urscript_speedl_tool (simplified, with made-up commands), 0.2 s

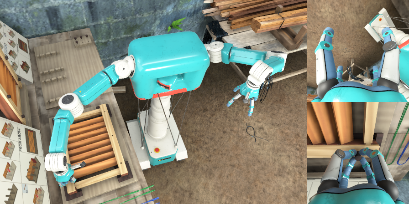R -333 1158 371, 1 100 0, -41 0 -91, 14, tips 0 -14 123, 14 0 123, 0 14 123, -13 0 123. L 481 911 678, 0 100 0, -96 0 -28, 126, tips 0 73 123, 73 0 123, 0 -73 123, -73 0 123. Base. Camera 1253, 5 81 58, 100 -6 0

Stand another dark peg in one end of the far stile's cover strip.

right: speedl(in_tool([0.000, 0.000, 0.000, 0.00, 0.00, 0.00]), a=5)
right: rq_move(214)
right: set_thumb([0.000, -0.008, 0.000])
right: set_index([0.008, 0.000, 0.000])
right: set_middle([0.000, 0.008, 0.000])
right: set_ring([-0.008, 0.000, 0.001])
left: speedl(in_tool([0.000, 0.000, 0.000, 0.00, 0.00, 0.00]), a=5)
left: rq_move(0)
left: set_thumb([0.000, 0.000, 0.000])
left: set_index([0.000, 0.000, 0.000])
left: set_middle([0.000, 0.000, 0.000])
left: set_ring([0.000, 0.000, 0.000])
set_base([0.000, 0.000, 0.00])
